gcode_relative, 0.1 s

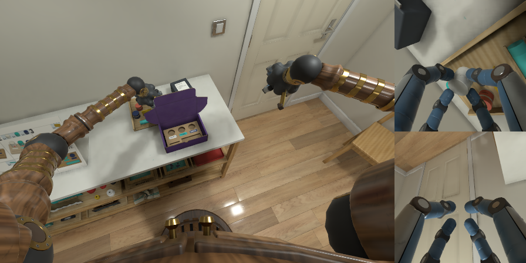R 679 -402 358, 62 -17 -77, 71 54 45, 30, tips 0 -25 179, 24 0 179, 0 24 179, -24 0 179. L 858 218 92, 47 -4 -88, -83 -36 -43, 39, tips 0 28 179, 28 0 178, 0 -31 179, -28 0 178. Base. Camera 107 -7 920, 52 -4 -86, -8 -100 0

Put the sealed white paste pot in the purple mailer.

T2 G91 G1 X-7.1 Y5.1 Z22.4 A-1.0 B0.0 C1.8 S24.2
